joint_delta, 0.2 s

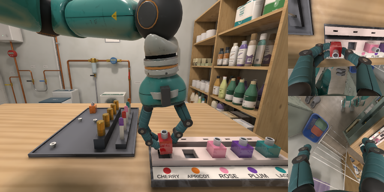R joints 156 -14 116 111 50 98 26, 329 -270 377, 0 0 -100, 0 100 0, 126, tips 0 -75 146, 12 74 147, -12 74 147. L joints 80 72 -74 130 -103 80 34, 379 207 77, 17 2 -99, 71 -70 11, 23, tips 0 20 146, 12 -20 146, -12 -20 146. Torso joints 482. Base. Head 45 14. Camera 174 66 237, 68 69 -25, 71 -70 0

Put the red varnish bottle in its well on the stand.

Ri500500500m500500500 L495494495498493501503485t500487496i500510496m500510496 B500500500 E499500
